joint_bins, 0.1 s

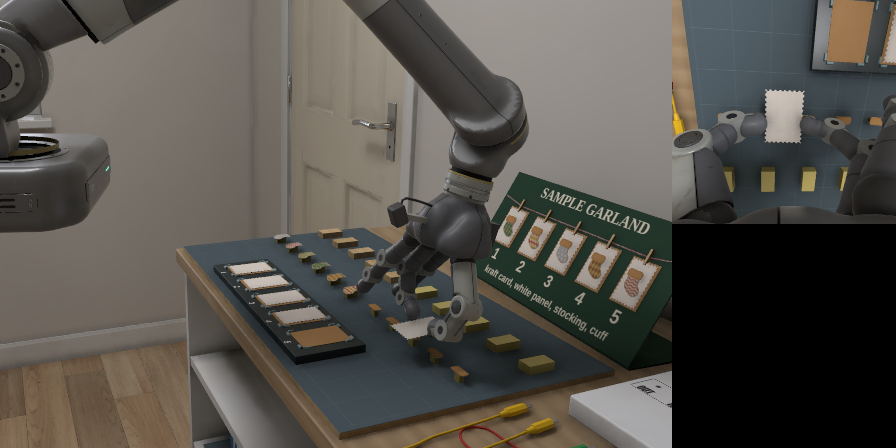R joints -9 53 -29 89 2 69 -151, 585 -130 53, -27 -3 -96, -27 96 4, 36, tips 0 -31 158, 30 118 163, 0 28 160, -30 120 161. Torso joints 819. Base. Camera 334 -977 427, 15 95 -26, 99 -15 2

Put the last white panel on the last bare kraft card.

124 118 128 148 134 114 129 55 128 128 128 128 128 128 128 128 128 128 128 128 128 128 128 128
